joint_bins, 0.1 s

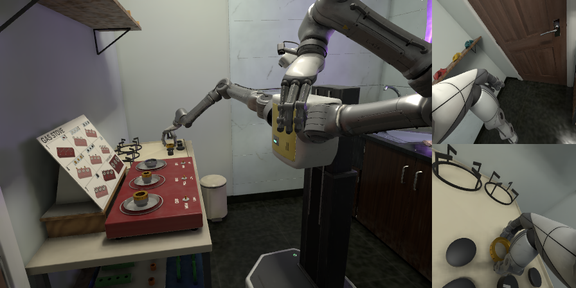R joints 80 93 -122 80 77 -20 58, 577 -776 25, 0 0 -100, 82 -57 0, 55, tips 12 13 134, 26 84 136, 7 85 136, -11 44 71. L joints 110 120 -63 117 -88 111 -120, 343 479 407, 0 0 -100, -71 -70 0, 104, tips 9 10 133, 25 -112 135, 6 -113 135, -11 -113 131. Torso joints 657. Base. Camera 643 1016 535, -21 -94 -28, -97 23 -4

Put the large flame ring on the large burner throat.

128 128 128 128 128 128 128 96 128 136 127 127 126 128 128 124 127 128 128 127 128 128 128 128 128 128 128 255 128 128 128 128 128 128 128 128 128 128 128 128 128 128 128 128
